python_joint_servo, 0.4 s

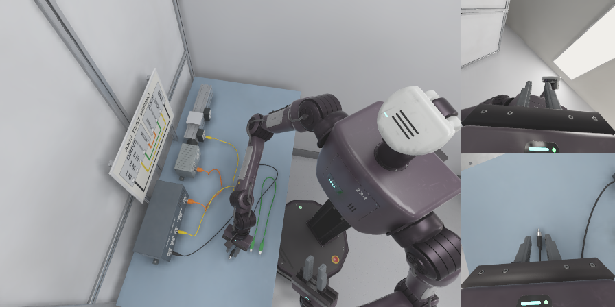R joints 19 35 -55 95 -26 -44 57, 473 -71 906, 43 26 -86, 52 -86 0, 27. L joints -8 23 -1 120 -44 75 -64, 326 119 1396, -21 -52 83, -31 84 45, 24. Torso joints 929. Base. Camera 510 94 2149, -18 -41 -90, -88 47 -4
right.servo_j([0.326, 0.614, -0.967, 1.660, -0.461, -0.764, 0.990])
right.gripper.move(0.027)
left.servo_j([-0.147, 0.400, -0.026, 2.096, -0.766, 1.311, -1.118])
left.gripper.move(0.024)
torso.move(0.929)
base.move(0.000, 0.000, 0.000)

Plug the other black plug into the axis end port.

right.servo_j([0.323, 0.591, -1.002, 1.580, -0.387, -0.715, 0.936])
